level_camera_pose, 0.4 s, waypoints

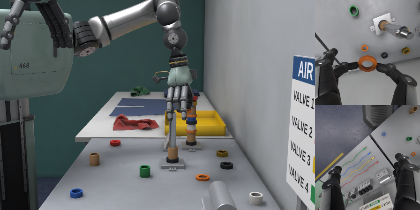R -267 8 842, 0 100 0, 60 0 80, 126, tips 0 -75 145, 23 74 147, 0 74 147, -23 74 147. L 90 234 1185, 15 99 -7, 41 1 91, 38, tips 0 28 129, 23 -77 145, 0 -27 131, -23 -78 145. Base. Camera 445, 0 18 98, 100 0 0
R433502461500600500560500580126t500500500i500500500m500500500r500500500 L522559546515599493541501591038t500500500i500500500m500500500r500500500 B500500500

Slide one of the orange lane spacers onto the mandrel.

L514550566515599495530500595023t500496499m500506498
